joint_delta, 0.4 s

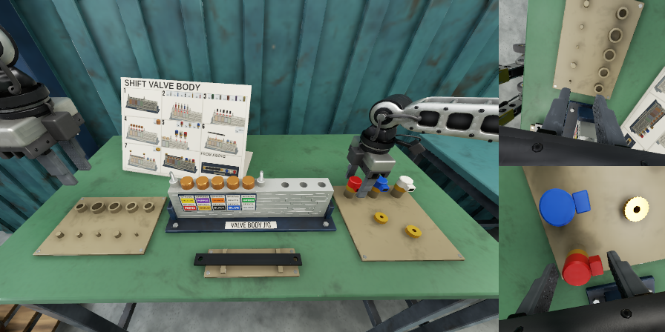R joints 105 61 -118 93 -84 75 -53, 458 -352 62, 0 0 -100, -99 13 0, 63. L joints 119 56 -110 102 -74 91 -54, 436 275 200, 1 0 -100, 99 -12 1, 30. Torso joints 437. Base. Head -8 40. Camera 124 -12 440, 76 -10 -64, -13 -99 0

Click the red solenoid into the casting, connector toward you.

R500501500502499500501461
